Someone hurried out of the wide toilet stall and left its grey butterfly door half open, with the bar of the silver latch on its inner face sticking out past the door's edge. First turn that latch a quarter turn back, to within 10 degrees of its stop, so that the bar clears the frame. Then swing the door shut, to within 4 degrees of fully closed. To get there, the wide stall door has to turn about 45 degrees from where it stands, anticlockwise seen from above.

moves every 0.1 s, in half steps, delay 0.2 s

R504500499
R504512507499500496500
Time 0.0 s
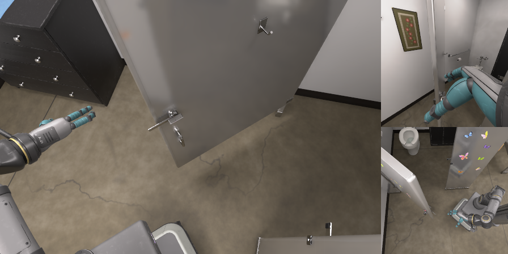C566 R414630319489569571598494521080t513490603i518589604m503590605e432632216

R503530524497500488500
R507558541495498479500
R513582558492496473500
R522604563487494470500
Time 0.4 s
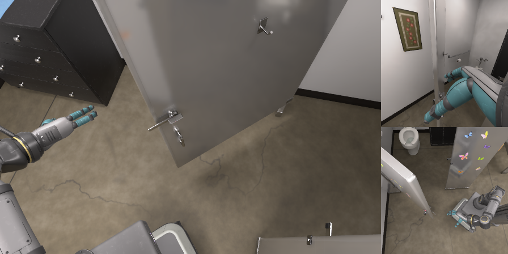C566 R415634322493571570597489521080t513490603i518589604m503590605e431632218

R529616563484492473500
R538622557480490476500
R544624549479490480500
R550626538476490485500
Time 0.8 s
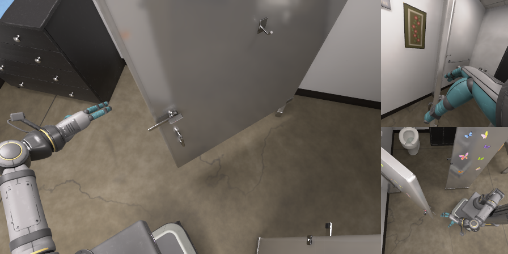C566 R420656334503578562592474528080t513490603i518589604m503590605e426633222

R554628529475490489500
R553628519474488494500
R554630510475488498500
R548628503476490501500
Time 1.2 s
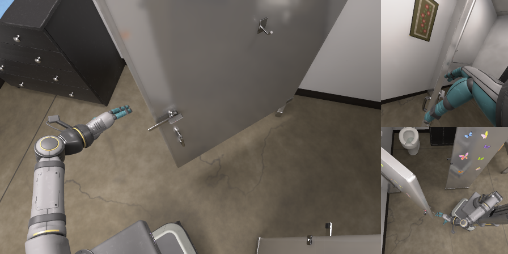C566 R427676339505585552589472536080t513490603i518589604m503590605e423634227

R543624498479492505500e482510529
R532606497483492506500
R521584495487494505500
R513552495
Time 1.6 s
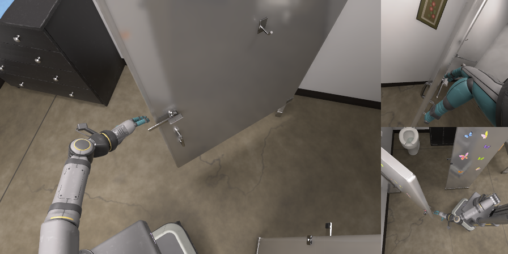C566 R434698339502591540587479545080t513490603i518589604m503590605e421635232

R507526496
hold
hold
hold
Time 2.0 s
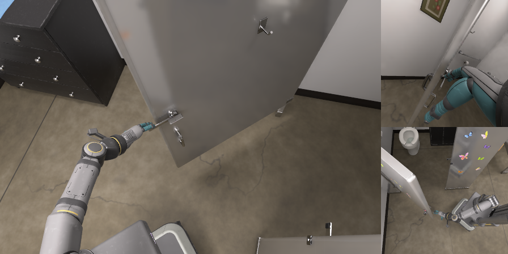C566 R436705338500593537586481547080t513490603i518589604m503590605e420636234

hold
R504498499
hold
R506496499
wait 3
R502500498
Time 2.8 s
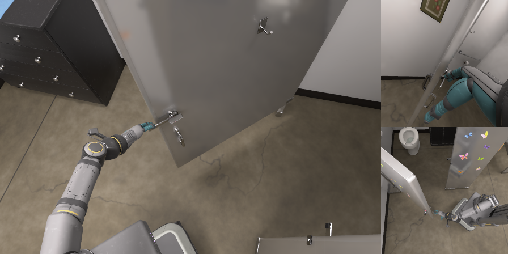C566 R436704338500593537586481547080t513490603i518589604m503590605e420636234

R502504498
R502510498
R502520500
R504528499
R502536498
R502542498
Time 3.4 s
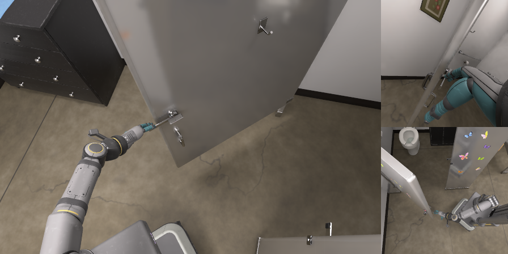C566 R436707338500593537586481547080t513490603i518589604m503590605e419636235

R504552499
R509566502
R518576508
R527576512i499498501e467532544
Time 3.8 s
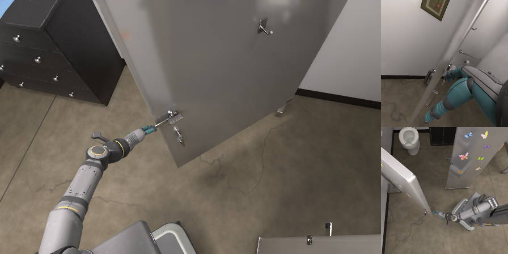C566 R436714338500593538586481547080t513490603i519591604m503590605e417638238

R537572516
R544566521i499498501
R553558527500500500500
R560552529i498498501
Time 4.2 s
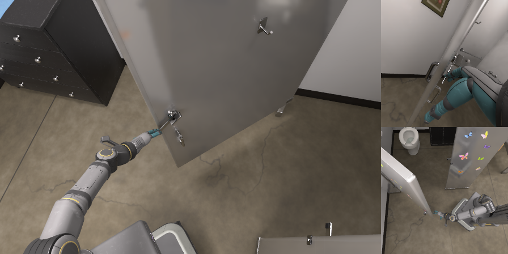C566 R440726340501593538586480547080t513490603i519590604m503590605e411644245

R562540531
R562530531500500500500
R553518527i499504499
R543510519i499506498
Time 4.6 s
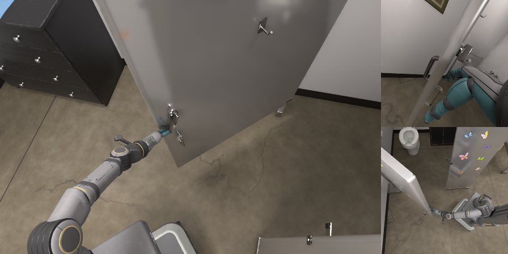C566 R448734345501592538586480547080t513490603i517584606m503590605e411650254

R527502512i500508497
Ri500509497
Ri501514495
Ri501517494
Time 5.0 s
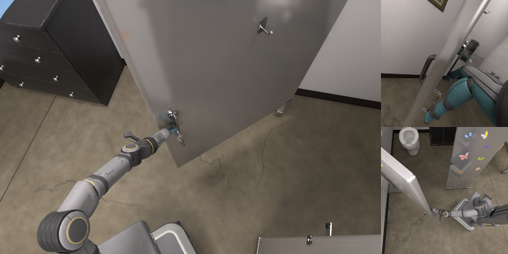C566 R454735348501592538586480547080t513490603i517579607m503590605e412652256

Ri501519493
R508500500i502520492
R492500494499502496500i502522491
R475498481498502490500i502523491e470500484
R459490462498502484500i502523490
R448476444498502482500
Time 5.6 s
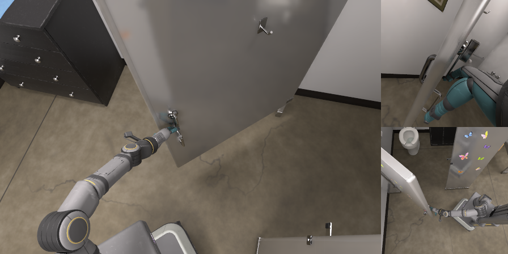C566 R453736348502593538586479547080t513489603i517584606m503590605e410652256

R436462437496502481500i501503498
R431450442495504479500i499490505
R423442466493504477500i499488506
R421436493493504477500i499490505
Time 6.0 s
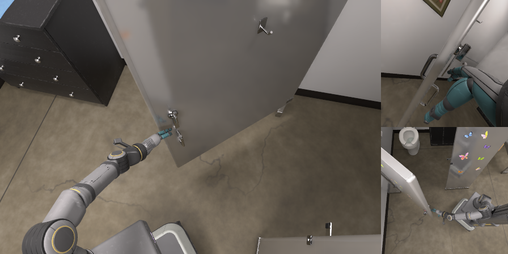C566 R444732339512592536584471546080t513489603i519601598m503590605e406647246

R424434526491504477500
R433434548489504480500
R450436571489504480500
R470440583490504482500
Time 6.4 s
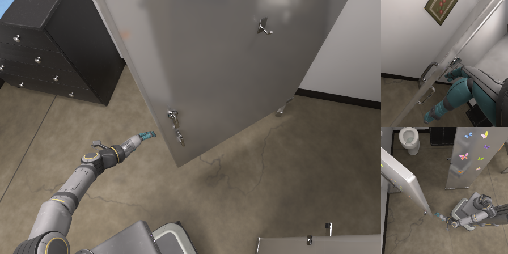C566 R431721338526591532580461546080t513489603i518589604m503590605e404646244

R500444590490506482500
R527450590490506484500
R556462582489506486500
R575474567489508486500
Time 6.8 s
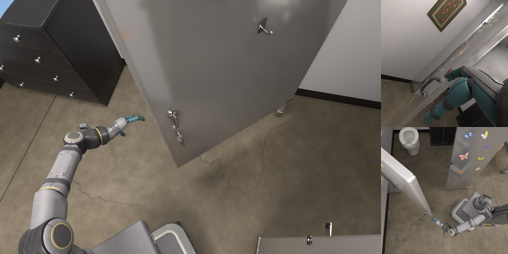C566 R426711352537590525577456546080t513490603i518589604m503590605e404655255

R578488546489510488500
R568496528491510490500
R542500513494508493500
R522498505
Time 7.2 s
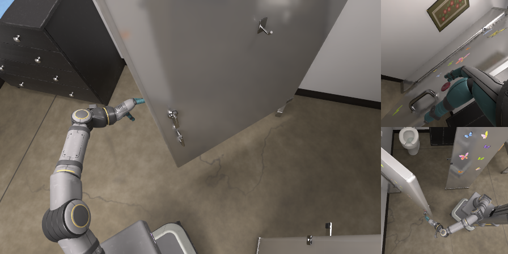C566 R438707363545588516576453545080t513490603i518589604m503590605e409664265

hold
hold
hold
R512498481496506499500
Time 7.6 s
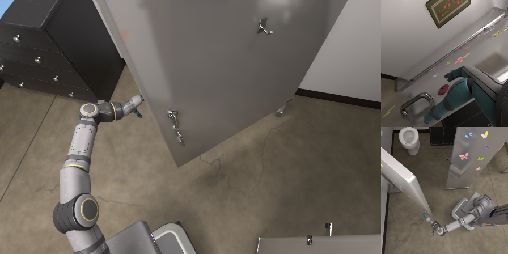C566 R442707364547587513576452544080t513490603i518589604m503590605e410666267

R523498464493512497500
R533498445491516498500
R539498436494516499500e494462473
R550498421498516502500
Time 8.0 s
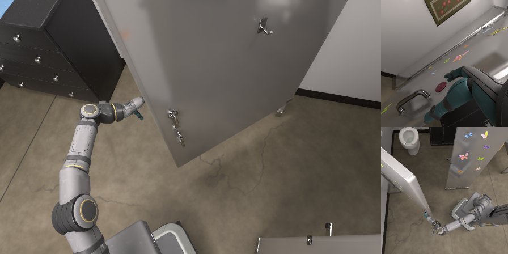C566 R445707360549587508578453542080t513490603i518589604m504590605e410663265

R564496403501516504500m497499500
R572496393503514505500
R577496390504514507500m497500500
R580498393506512507500m497500500e528436432
